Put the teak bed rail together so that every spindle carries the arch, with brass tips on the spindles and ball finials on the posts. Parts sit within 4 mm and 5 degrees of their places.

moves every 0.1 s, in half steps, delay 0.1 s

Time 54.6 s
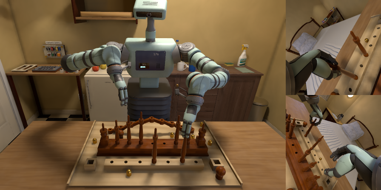C525 R480584412500600500535500406035t513516605i520563606m505563606e409559469 L544606386500600500533500594015t513474605i520446605m505447606e602572463

L451448525
L434462534
L422478541
L417486543
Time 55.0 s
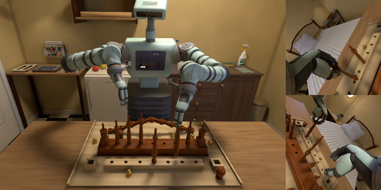C525 R480584413500600500535500406035t513516605i520563606m505563606e409559470 L535595391500600500533500594015t513474605i520447606m506447606e598567460

L418492541t500490497i499505498m499506498
L432500534t500489497
L450508527t500488496
L473506518t500490497
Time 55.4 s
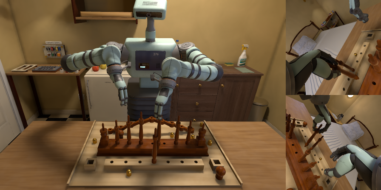C525 R480584412500600500535500406035t513516605i520563606m505563606e409559469 L518594399500600500533500594014t513474605i520447605m505447606e589566457

Lt500492498i500503499m500505498
hold
L502496502
L503496508
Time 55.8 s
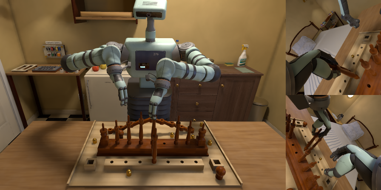C525 R480584412500600500535500406035t513516605i520563606m505563606e409559469 L514595401500600500533500594015t512474605i520447605m505447606e587567457

L504498534
L506502558
L505502552
L504502534t501490497i499504499
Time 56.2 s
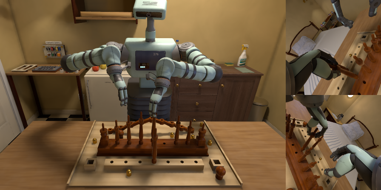C525 R480584412500600500535500406035t513516605i520563606m505563606e409559470 L514596407500600500533500594015t512474605i520447605m505447606e590567458

L503508518t501489497m500506498
L500512506
L500506502t500491497m500505498
Lt500492498i499503499
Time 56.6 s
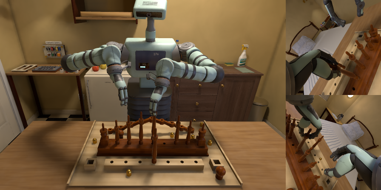C525 R480584413500600500535500406035t513516605i520563606m505563606e409559469 L515598412500600500533500594014t512474605i520447605m505447606e592569458

hold
hold
hold
hold
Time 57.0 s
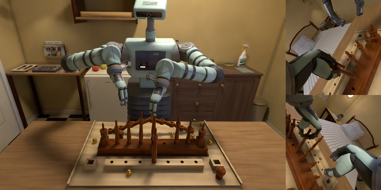C525 R480584412500600500535500406035t513516605i520563606m505563606e409559469 L515598412500600500533500594015t512474605i520447605m505447606e592569458

L502498502
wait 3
L500514506498500498500
L497530510496500498500
L497526508
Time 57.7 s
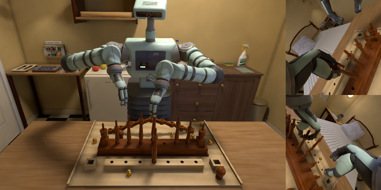C525 R480584413500600500535500406035t513516605i520563606m505563606e409559469 L515601412501600499533501594015t512474605i520447605m505447606e592570459

L500512504
L502504502
hold
hold
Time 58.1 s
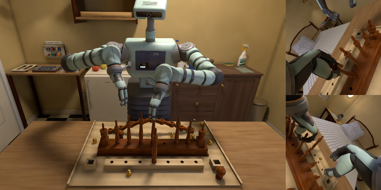C525 R480584412500600500535500406035t513516605i520563606m505563606e409559469 L514604413500600498533501594015t512474605i520447605m505447606e592573459

hold
Lt500496499i500502500m500502499
Lt500499500i500501500m500501500
Lt500501500i500499500m500499500
Lt500502500i500498500m500498500
Lt500502500i500497500m500498500
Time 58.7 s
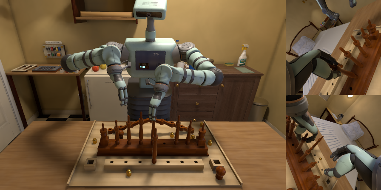C525 R480584412500600500535500406035t513516605i520563606m505563606e409559469 L515604413500600498533501594017t512476605i520446605m505446606e592573459

Lt500503500i500497500m500497500
Lt500506500i500495500m500494500
hold
hold
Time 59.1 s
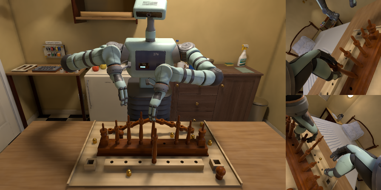C525 R480584413500600500535500406035t513516605i520563606m505563606e409559469 L515604413500600498533501594024t512479605i520442605m505443606e592573459

hold
Lt501500499
hold
L500480502t501502500i500497500m500498499
L500452502
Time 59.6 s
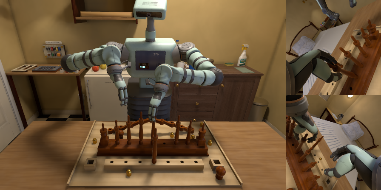C525 R480584412500600500535500406035t513516605i520563606m505563606e409559469 L515604413501600498533501594030t513482604i520440605m505439606e592573459

L500430498m500498500
L501418488t500501500
L502432468
L502466440502500500500
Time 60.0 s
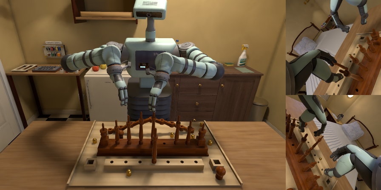C525 R480584413500600500535500406035t513516605i520563606m505563606e409559469 L515589410501600498533502594035t513484605i520437605m505437605e591564457

L501498424
L501520420
L503534428
L504542442
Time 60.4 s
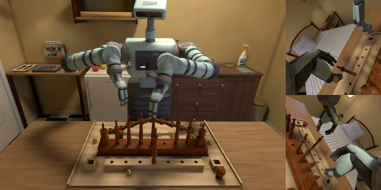C525 R480585412500600500535500406035t513516605i520563606m505563606e409559469 L514590393501600500533500594035t513484604i520437605m505437606e584563456

L504534464498500500500
L503514486
hold
hold
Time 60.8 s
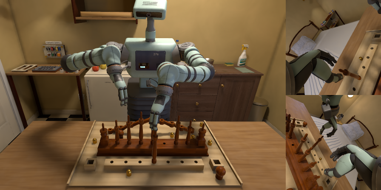C525 R480584412500600500535500406035t513516605i520563606m505563606e409559470 L515596386501600500534500594035t513484604i520437605m505437606e579565455

hold
L500518502
L500538502500500502500
L500550502
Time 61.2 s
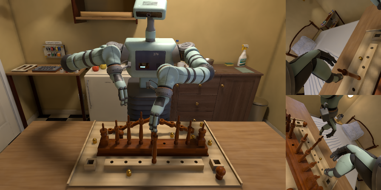C525 R480584413500600500535500406035t513516605i520563606m505563606e409559470 L514599386501600500534500594035t513484604i520437605m505437606e579566456

L502552502t500497500i500503500m500503500
L502540504t500495500i500505500m500505500
L500524504t500495500m500505500
Lt500495500i500505500m500506500
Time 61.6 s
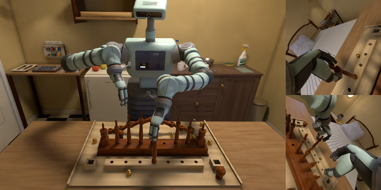C525 R480584412500600500535500406035t513516605i520563606m505563606e409559469 L514609386500600500534500594028t513481604i520440605m505440606e579572457

Lt500496500i500505500m500506500
Lt500496500i500505500m500506500
Lt500496500i500505500m500506500
Lt500496500i500505500m500506500
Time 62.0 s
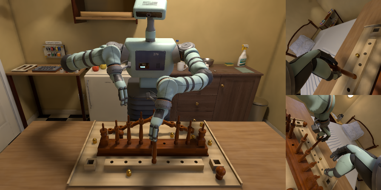C525 R480584413500600500535500406035t513516605i520563606m505563606e409559470 L514610386500600500534500594019t513477605i520445605m505446606e579573457

L502498502t499501500i500505500m500500499
Lt500498500i500501500m500502499
L502494504t500493498i499501499m500504498
L502476504t501488497i499502499m500506498
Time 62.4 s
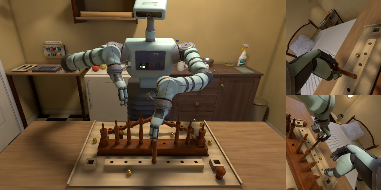C525 R480584413500600500535500406035t513516605i520563606m505563606e409559470 L514610386500600500534500594016t513478605i520449606m505448606e579573457

L504456506t501488497i499504499
L515446519m500506498
L530444536i499505498
L545458551t500489497m500507497
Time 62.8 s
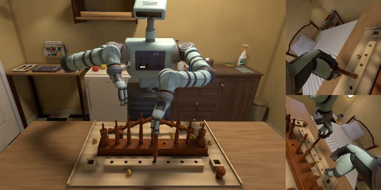C525 R480584412500600500535500406035t513516605i520563606m505563606e409559469 L516601389500600500534500594014t513476605i520449606m505449606e581570457

L554476559t500488497
L549496553
L539508542
L522506525
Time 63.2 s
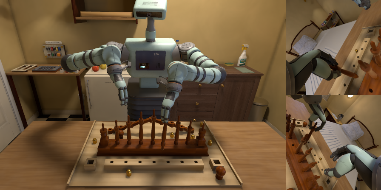C525 R480584413500600500535500406035t513516605i520563606m505563606e409559470 L526598399500600499534501594014t513476605i520449605m506449606e596570460

hold
hold
hold
L504498536
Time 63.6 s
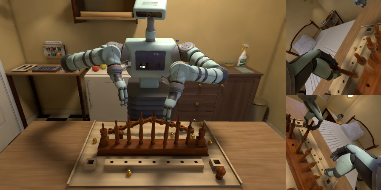C525 R480584412500600500535500406035t513516605i520563606m505563606e409559469 L528599401500600500534500594014t513476605i520449605m506449606e599571461

L506500564
L506502558
L504504538
L501508518
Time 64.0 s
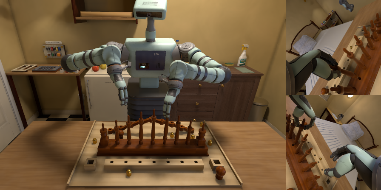C525 R480584413500600500535500406035t513516605i520563606m505563606e409559470 L529599411500600499533501594014t513476605i520449605m506449606e604571463

L500512506
L500508502
hold
hold
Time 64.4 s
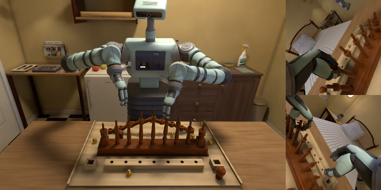C525 R480584412500600500535500406035t513516605i520563606m505563606e409559469 L529602413500600500534500594014t513476605i520449605m506449606e605573464

hold
L496514502500500496500
L492530503500500494500
L494526504
L498514504
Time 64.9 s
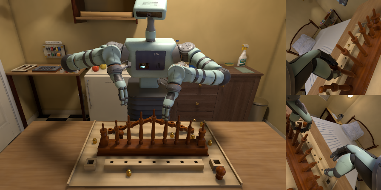C525 R480584413500600500535500406035t513516605i520563606m505563606e409559469 L528605413502600500534499594014t513476605i520449605m506449606e603574464

L500504504498500500500
hold
hold
hold
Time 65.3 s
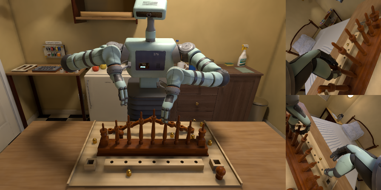C525 R480584413500600500535500406035t513516605i520563606m505563606e409559469 L528608413503600499534500594014t513476605i520449605m506449606e603576464

Lt501491497i500503499m499505498
Lt500497500i500501500m500502500
Lt500501500i500499500m500499500
Lt500501500
Lt500502500i500498500m500498500
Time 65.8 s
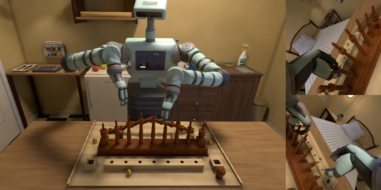C525 R480584412500600500535500406035t513516605i520563606m505563606e409559469 L528608413503600499534500594016t513477605i520448605m505448606e603576464

Lt500502500i500497500m500497500
Lt500505500i500494500m500492500
Li500494500
Li500495500m500495499
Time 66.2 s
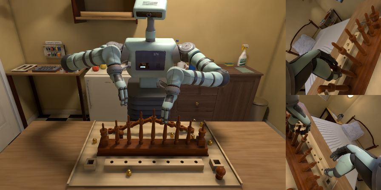C525 R480584412500600500535500406035t513516605i520563606m505563606e409559469 L528608413503600499534500594023t513480605i520445605m506444606e603576464

Lt500501499
hold
hold
R501500508500502500500t500499500i500501500m500501500 L500492502t500502500i500497500m500497500
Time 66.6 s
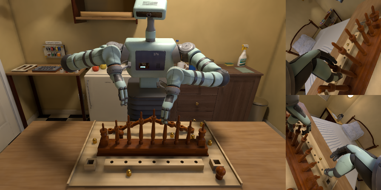C525 R480584412500600500535500406035t513516605i520563606m505563606e409559469 L528608413503600499534500594030t513482604i520440605m506439605e603576464

R506522530500506500500t500496500i500503500m500503500 L500462502t500506500i500493500m500494500
R510548556500512500500 L502430504500498500500i500494500
R512566567500516500500 L507414516500492500500
R512574569500518500500 L512418531500486500500
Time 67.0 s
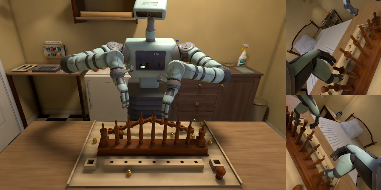C525 R481592420500600500529500404041t513513605i520566606m505566606e407561471 L528598413502600499532500595041t513487604i520434605m506434605e603571463

R512580569500520500500e502548506 L522464555500484502500
R514582567500518500500 L529516572502484502500
R516584567500518500500 L531550574502484500500
R514582563500518500500 L528566568502484500500
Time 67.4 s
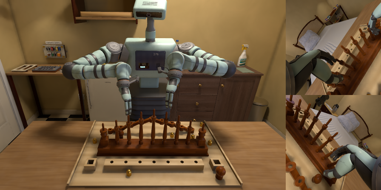C525 R484608433500600499516499401042t513512605i520566606m505566606e407570473 L532593424501600499522500598042t513488604i520433605m506433605e609564464

R510578556502518500500 L526574566502484502500
R507570546502516500500 L524576563502482502500
R506540526 L522578559502484500500
R503510510 L522580555500484500500
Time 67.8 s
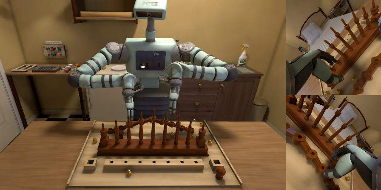C525 R487627446501600500502500400042t513512605i520566606m505566606e410583474 L539611439500600500508500600042t513488604i520433605m506433605e615571469

L517578543500484500500
L510568531502488500500
L505540518502494500500
L503512508500498500500
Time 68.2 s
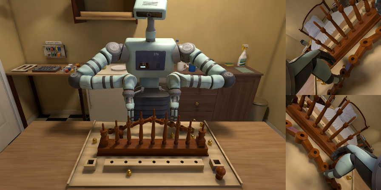C525 R487628446500600500502500400042t513512605i520566606m505566606e411584475 L542627448500600501498499600042t513488604i520433605m506433605e617582474

L500498502
hold
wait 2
R500524502 L500524502
R500550502t500504500i500496500m500497500 L502548502t500497500i500503500m500502500
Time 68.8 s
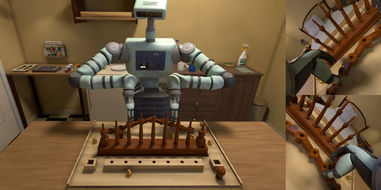C525 R487628446500600500502500400042t513512605i520566606m505566606e411584475 L542628448500600500497500600042t513488604i520433605m506433605e617583475

R500544504498500502500t500507500i500494500m500494500 L500544502t500495500i500505500m500505500
R498528502i500494500 L500530502t500495500i500505500
R500514502t500506500i500493500m500494500 L500514504t500496500i500505500m500505500
Rt500505500i500493500m500494500 Lt500496500i500505500m500505500
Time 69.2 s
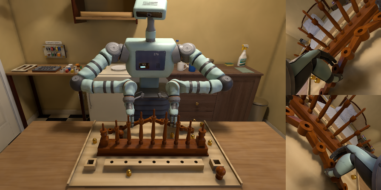C525 R486637446499600499502500400032t513517605i520561606m505562606e411590477 L543637448500600500497500600034t513484604i520438605m506437605e617589478

Rt500500499i500492500m500494500 Li500505500m500505500
Rm500494500 Lt499497500i500505500m500505500
Rt500499500i500498499m500496500 Lt499497500i500505500m500505500
Rt501508499i499496499m500499499 Lt500501500i500505500m500505500
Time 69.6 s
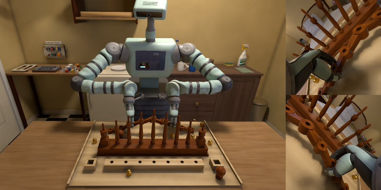C525 R487638446499600499502499400024t513518604i520554606m505555606e412590478 L543638448500600500497500600025t513481604i520443605m506443605e617589478

Rt501515497i499495498m500498498 Lt500498500i500501500m500501500
R500492502t501518496i499493498m500496498 L500492502t501492499i499502499m500502499
R500470500 L500472500t501486497i499504498m500503498
R500446500i499491497m500494497 L500446498t501485496i499506498m499505497
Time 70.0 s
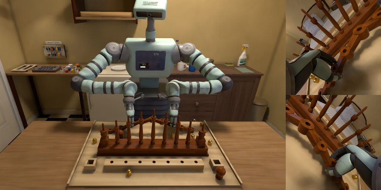C525 R487637446499600499502499400022t513520604i520554606m506555605e412590478 L543637448500600500497500600024t513481605i520445606m506445605e617589478

R500426494 L500426494i499508498m499507497
R499414486500502500500e500444472 L499414486e500442474
R501414478 L500414474m500507498e500436474
R500418468 L500418464500502500500
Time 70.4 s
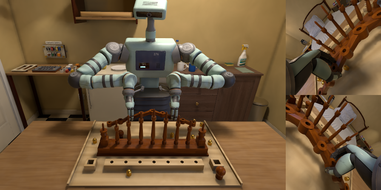C525 R487623444500600499502499400021t513520604i521554606m506555605e411582473 L543623446500600500498500600021t513479604i520445605m505445605e617580474

R499422456 L501422456
R501426448 L501428448
R500434442 L500434440
R500440436500502500500 L500440434
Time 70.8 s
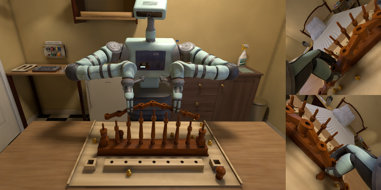C525 R486608436500600500501500400021t513520604i521554606m506555605e412570468 L543608437500600500498500600021t513479604i520446605m505445605e616568470

R500448432 L500448430
R500456430 L499456428498502500500
R500480440 L500480438
R499502452 L501502452
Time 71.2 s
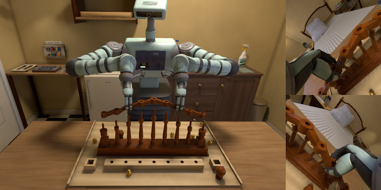C525 R486596421500600500500500400021t513520604i521554606m506555605e416564465 L542596422500600501499499600021t513480604i520446605m505445605e613562466

R498506474 L500506474
hold
R500498504
hold
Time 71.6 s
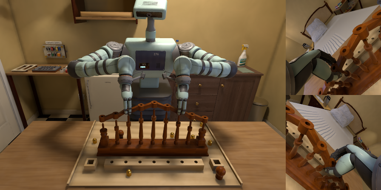C525 R486596412500600500500500400021t513520604i521554606m506555605e418565464 L542596412500600500499500600021t513480604i520446605m505445605e610564465

hold
hold
hold
L498498502
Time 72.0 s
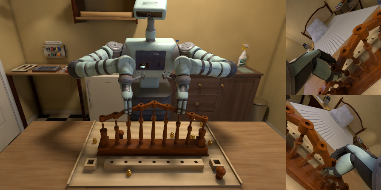C525 R486596412500600500500500400021t513520604i521554606m506555605e418565464 L542596413500600500499500600021t513480604i520446605m505445605e611564465

hold
hold
R500504504 L500504504
R502512504498500498500 L500510504498500498500
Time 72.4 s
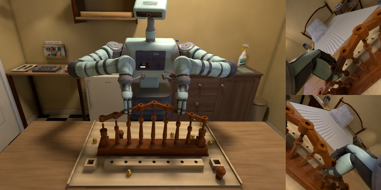C525 R486596412500600500500500400021t513520604i521554606m506555605e418565464 L542596413500600500499500600021t513480604i520446605m505445605e610564465

R502512504 L500512504
R500512502 L500510504500500500500
R500512502t502515497m499495499 L500510504
R500510504 L500510502t500486497
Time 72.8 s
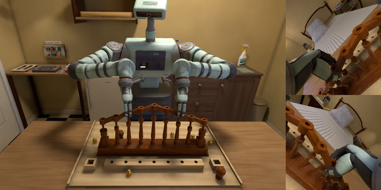C525 R486599413500600499500499400021t513520604i521554606m506555605e417568465 L542599413501600499499501600021t513480604i520446605m505445605e611566466

R500506504 L500506502
hold
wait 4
L500494504
hold
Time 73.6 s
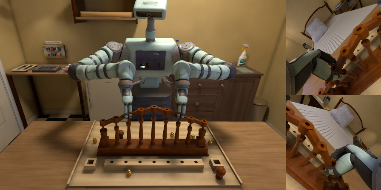C525 R486601413500600499500499400021t513521605i521554606m505555605e417569465 L542601413501600499499501600021t512480604i520446605m505445605e611567466

hold
hold
R500510502 L500512502
R500524502 L500526502
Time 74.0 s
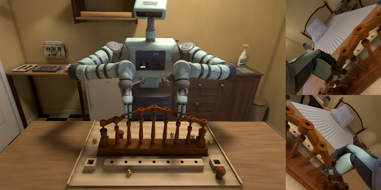C525 R486602413500600499500499400021t513521605i521554606m505555605e417569465 L542601413501600499499501600021t512480604i520446605m505446605e611567466

R500526502t500515496 L500526502
R500522502t500511497i499493498m500496498 L500522502t500489498i499505499m500505499
R500514504t500504499i499498499m500499499 L500514504t500496500i500502500m500502500
R500506504t500499500i500501500m500501500 L500508504t500501500i500499500m500499500
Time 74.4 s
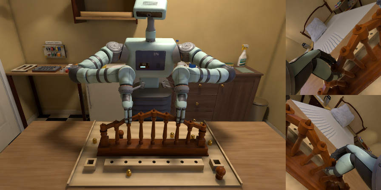C525 R486607412500600499500499400021t513521605i521554606m505555605e418573466 L542607413501600499499501600022t512480604i520445605m505445605e611571467

R500502504i500501500m500501500 Lt500501500
Rt501498500i500502500m500502500 Lt500502499i500498499m500498499
Rt501498500i500502500m500503500 Lt500502500i500498500m500498500
Rt500495500i500507500m500506500 Lt500504500i500494500m500494500
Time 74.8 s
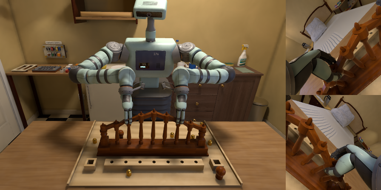C525 R486609413500600499500499400025t513519605i521556606m505557605e417573466 L542608413501600499499501600025t512482605i520444605m505444605e611572467

Rt500498500i500506500 Lt500502500m500495500
R500496502t499499500i499504500m500503500
R500490502t499503500i499499500m500499500 L500490502
R500462502500498500500 L502460502
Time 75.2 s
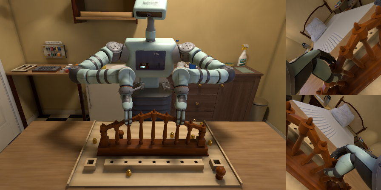C525 R487608413500600499500499400034t513516605i520562606m505562605e417573466 L542608413501600499499501600033t512484604i520438605m505438605e611572467

R504430504500496500500 L506432506500502500500
R523414509500492500500 L527434520500506500500
R543414513500486500500 L550456533500510500500
R569434520500484500500e548472473 L567500542500510500500e563508550
